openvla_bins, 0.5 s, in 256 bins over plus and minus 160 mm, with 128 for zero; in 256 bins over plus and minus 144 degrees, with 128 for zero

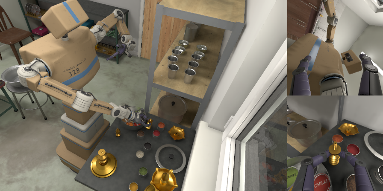R 36 185 1285, 74 34 58, 20 70 -68, 16, tips 0 -18 145, 0 15 145. L -214 -300 1288, -49 41 -77, 59 -50 -64, 126, tips 0 75 146, 0 -74 147. Base. Camera 1119, 7 -71 -70

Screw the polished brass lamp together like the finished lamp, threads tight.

104 98 59 127 132 133 1 128 133 127 128 122 126 128 128 128 128 128 128 255 128 128 128 128 128 128 128 128 128
